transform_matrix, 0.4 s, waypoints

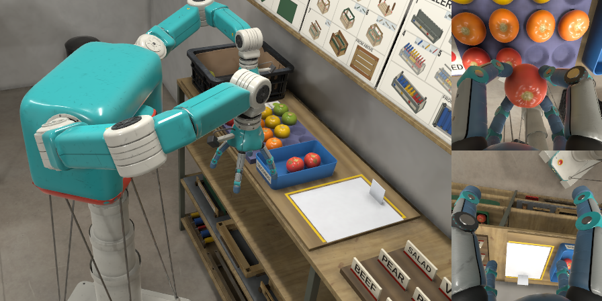R 449 -177 284, 0 0 -100, 0 100 0, 126, tips 0 -73 123, 72 0 123, 0 72 123, -72 0 123. L 359 355 160, 7 -9 -99, 99 -15 8, 46, tips 0 28 123, 31 0 123, 0 -31 123, -31 0 123. Base. Camera 606 -1138 1011, -17 80 -57, 97 23 4
right matrix: -1.000 0.000 -0.002 0.449 0.000 1.000 0.000 -0.177 0.002 0.000 -1.000 0.284; gripper: 0.126; thumb: 0.000 -0.073 0.123; index: 0.072 0.000 0.123; middle: 0.000 0.072 0.123; ring: -0.072 0.000 0.123
left matrix: 0.157 0.985 0.065 0.359 0.985 -0.151 -0.086 0.355 -0.075 0.078 -0.994 0.160; gripper: 0.046; thumb: 0.000 0.028 0.123; index: 0.031 0.000 0.123; middle: 0.000 -0.031 0.123; ring: -0.031 0.000 0.123
base: 0.000 0.000 0.000

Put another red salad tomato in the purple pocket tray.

right matrix: -1.000 0.000 -0.002 0.449 0.000 1.000 0.001 -0.177 0.002 0.001 -1.000 0.285
left matrix: 0.158 0.985 0.068 0.372 0.985 -0.151 -0.088 0.322 -0.076 0.081 -0.994 0.088; gripper: 0.031; thumb: 0.000 0.019 0.120; index: 0.018 0.000 0.118; middle: 0.000 -0.018 0.118; ring: -0.018 0.000 0.118
